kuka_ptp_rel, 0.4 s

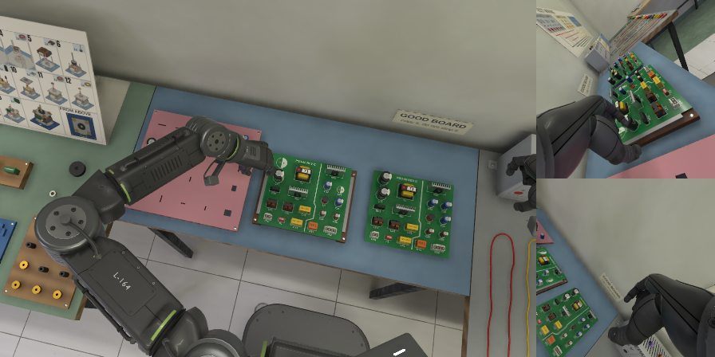R joints 153 59 -121 121 103 -69 44, 439 -199 356, 0 0 -100, 97 26 0, 29, tips 13 10 104, 12 68 105, 6 37 63, -8 34 56, -18 32 50. L joints 98 67 -112 105 121 -49 -56, 468 238 84, 0 0 -100, -21 98 0, 21, tips 13 -16 104, 13 -62 105, 5 -36 62, -8 -34 56, -18 -33 50. Torso joints 669. Base. Camera 152 145 1009, 31 7 -95, 22 -98 0

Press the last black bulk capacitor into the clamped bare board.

L: PTP_REL {A1 -2.27, A2 7.08, A3 2.98, A4 -11.75, A5 3.29, A6 -4.14, A7 -5.18}
L: GRIP(19.4)
L: SET_thumb({thumb_x 0.1, thumb_y 0.8, thumb_z 0.0})
L: SET_index({index_x -1.0, index_y -2.0, index_z 0.5})
L: SET_middle({middle_x 0.0, middle_y 0.4, middle_z 0.0})
L: SET_ring({ring_x -0.3, ring_y 0.0, ring_z 0.3})
L: SET_little({little_x -0.1, little_y 1.0, little_z -0.1})
